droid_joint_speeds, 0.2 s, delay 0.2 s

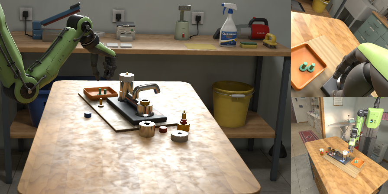R joints 18 0 117 -97 0, 533 -158 115, 2 0 -100, 100 -1 2, 21, tips 15 29 124, 24 65 125, 6 65 125, -10 40 66. Torso joints 780. Base. Camera -503 -1512 547, 65 70 -28, 74 -67 4

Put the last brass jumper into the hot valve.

[-0.21, 0.03, -0.15, 0.36, 0.02, 0.78, 0.000, 0.000, 0.000, 0.000, 0.000, 0.000, 0.000, 0.000, 0.000, 0.000, 0.000, 0.000, 0.000, 0.000, 0.000, 0.00]
